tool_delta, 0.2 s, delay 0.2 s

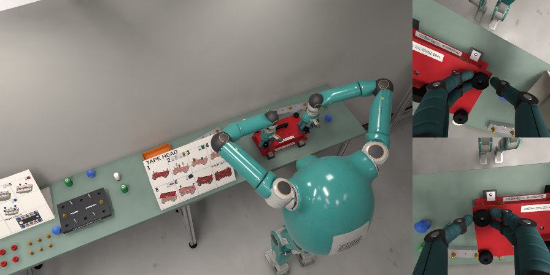R 478 1664 1145, 0 100 0, -93 0 -35, 29, tips 0 -23 145, 12 23 146, -12 23 146. L 251 1665 1049, -2 100 1, -70 0 -71, 29, tips 0 24 146, 12 -22 147, -12 -22 147. Base. Camera 2639, -3 83 55, 100 4 0

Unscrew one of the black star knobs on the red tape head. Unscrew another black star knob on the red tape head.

R500500500500500500479t500529486i500477491m500477491 L500500500500500500479t500474489i500520493m500521493 B500500500
